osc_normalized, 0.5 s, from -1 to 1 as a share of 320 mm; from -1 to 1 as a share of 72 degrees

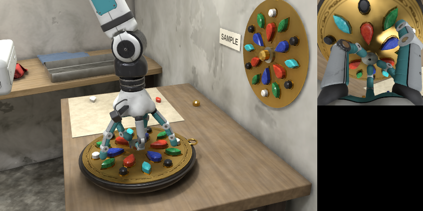R 439 -194 63, 1 0 -100, 5 100 0, 35, tips 0 -26 133, 89 -29 145, 14 21 132, -15 21 133, -90 -29 145. Base. Camera 258 -916 470, 30 88 -38, 94 -33 -3

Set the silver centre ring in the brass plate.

[-0.003, 0.003, -0.006, 0.000, 0.000, 0.000, 0.74, 0.000, 0.000, 0.000, 0.000, 0.000, 0.000, 0.000, 0.000, 0.000, 0.000, 0.000, 0.000, 0.000, 0.000, 0.000, 0.000, 0.000, 0.000]
